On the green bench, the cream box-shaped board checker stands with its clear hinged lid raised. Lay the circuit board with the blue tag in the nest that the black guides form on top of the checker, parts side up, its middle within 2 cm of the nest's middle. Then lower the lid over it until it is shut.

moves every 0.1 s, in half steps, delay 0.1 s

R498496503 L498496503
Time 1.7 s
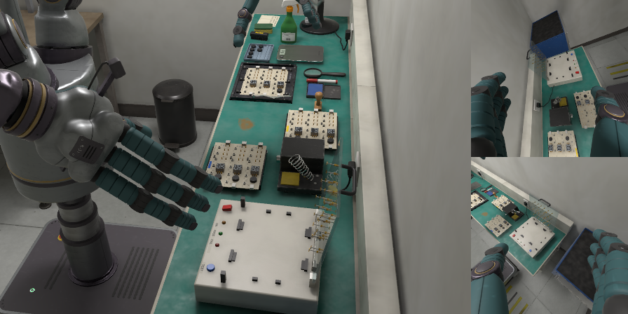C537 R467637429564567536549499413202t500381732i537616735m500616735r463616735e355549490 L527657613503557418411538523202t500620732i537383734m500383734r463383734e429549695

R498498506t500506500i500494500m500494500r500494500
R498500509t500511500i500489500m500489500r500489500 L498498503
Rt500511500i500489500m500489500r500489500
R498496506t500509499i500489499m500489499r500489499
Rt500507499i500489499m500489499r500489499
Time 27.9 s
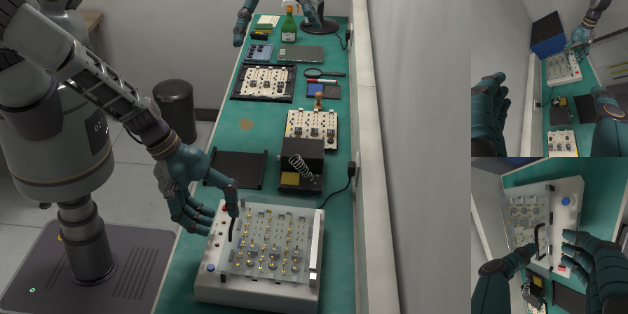C537 R482745510549587490415550517059t500455731i537543734m500542734r463543735e388581473 L527657614503557418411538523202t500620732i537383734m500383734r463383734e429549695

R497520500
R497516500t500499501
hold
hold
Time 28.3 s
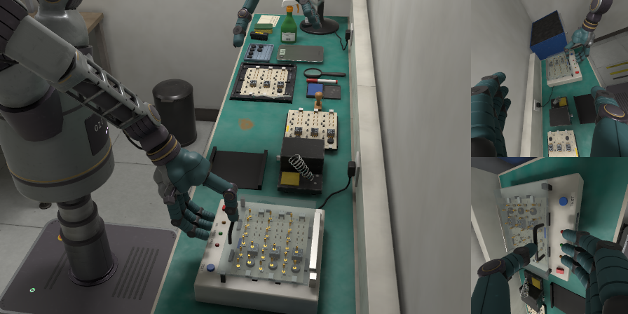C537 R482748510550586490416551517060t500454731i537543734m500542734r463543735e389585471 L527657613503557418411538523202t500620732i537383734m500383734r463383734e429549695

Rt500500501
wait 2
R497482500t500495501i500505500m500505500r500505500
R497458500t500488501i500510500m500511500r500511500
R488428503501500508500t500481500i500515500m500516500r500515500
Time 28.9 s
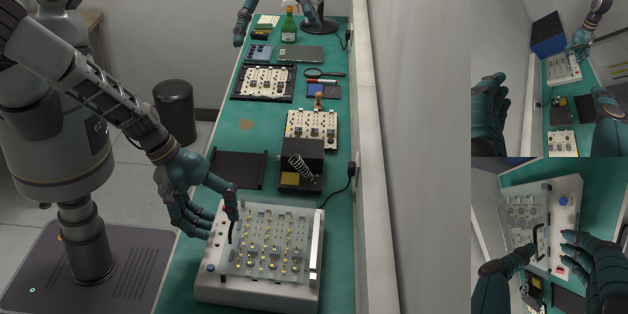C537 R482747510550586490416551517061t500453732i537543734m500543734r463543735e388584471 L527657613503557418411538523202t500620732i537383734m500383734r463383734e429549695

R471412508502500514500t500481500i500518500m500518500r500518500
R459406511502500517500t500484499i500517500m500516500r500516500
R454414510502500517500i500511500
R463428509502500514500t500495500
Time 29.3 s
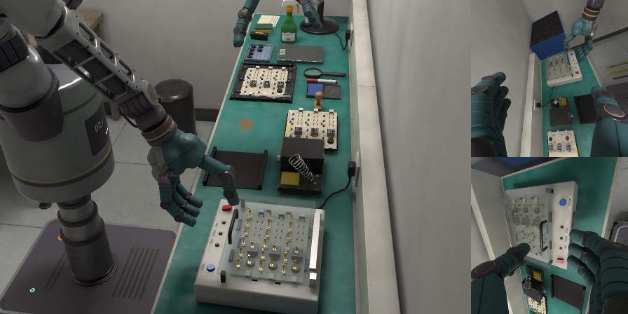C537 R477733511544590491412544518100t500434732i537562735m500562734r463562735e384563484 L527657613503557418411538523202t500620732i537383734m500383734r463383734e429549695

R472446506501500511500
R484470505501500508500
R492488501
hold
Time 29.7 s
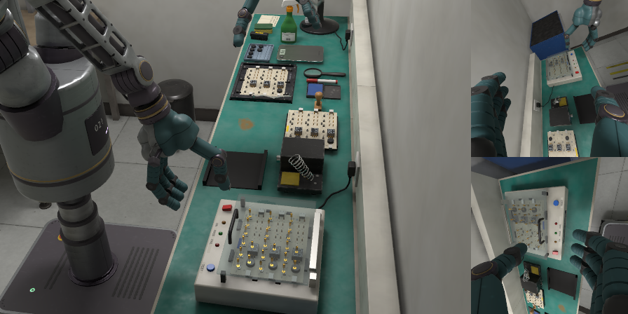C537 R471721512537592493409538518110t500429732i537567734m500567734r463567735e378549497 L527657614503557418411538523202t500620732i537383734m500383734r463383734e429549695

hold
hold
hold
hold
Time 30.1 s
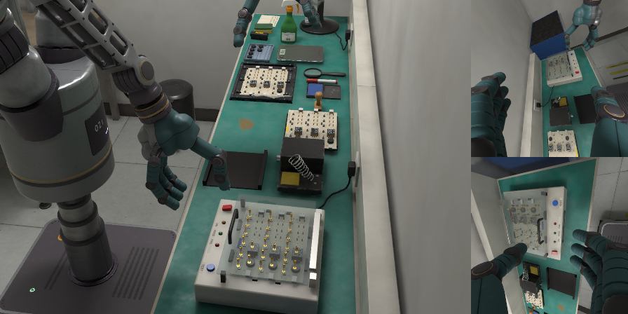C537 R471722512536593493409537518110t500429732i537567734m500567734r463567735e379549498 L527657613503557418411538523202t500620732i537383734m500383734r463383734e429549695

hold
hold
hold
hold
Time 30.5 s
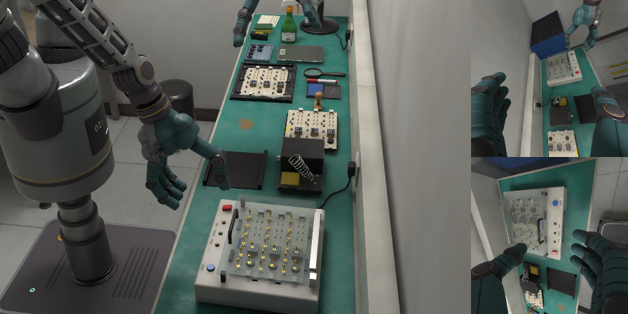C537 R471722512536593493409537518110t500429732i537567734m500567734r463567735e379549498 L527657613503557418411538523202t500620732i537383734m500383734r463383734e428549695

hold
hold
hold
hold
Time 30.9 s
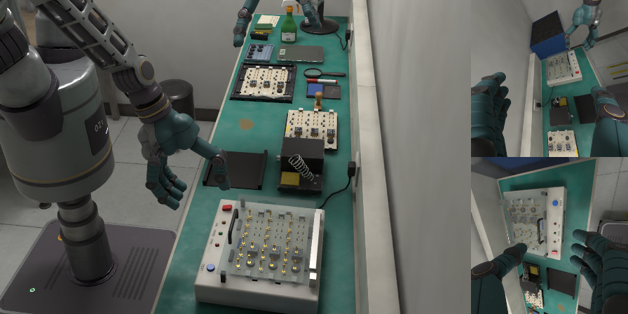C537 R471722512536593493409537518110t500429732i537567734m500567734r463567735e379549498 L527657613503557418411538523202t500620732i537383734m500383734r463383734e429549695

done
